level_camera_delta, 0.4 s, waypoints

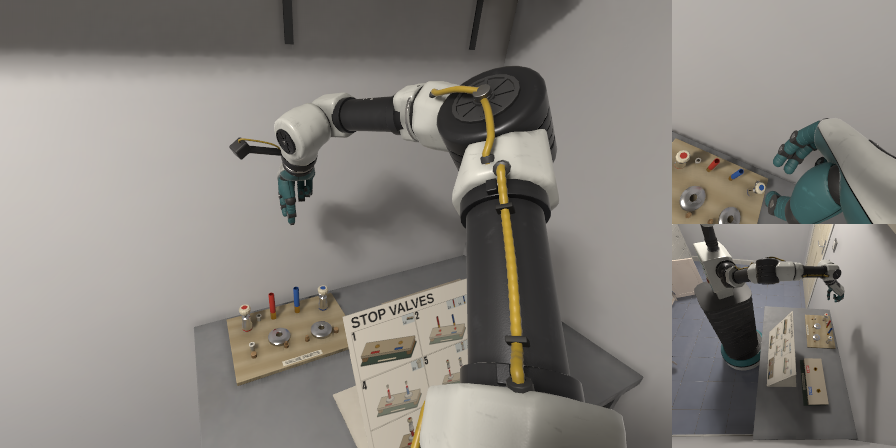R -97 298 641, 0 100 0, -25 0 97, 27, tips 15 26 124, 24 68 126, 6 68 125, -10 40 66, -21 39 59. Base. Head -55 26. Camera 1526, 0 45 89, 100 -1 0

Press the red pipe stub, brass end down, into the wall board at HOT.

R499500500500500500501t500499500i500500500m500500500r501500500l501500501 B498493509 E502500
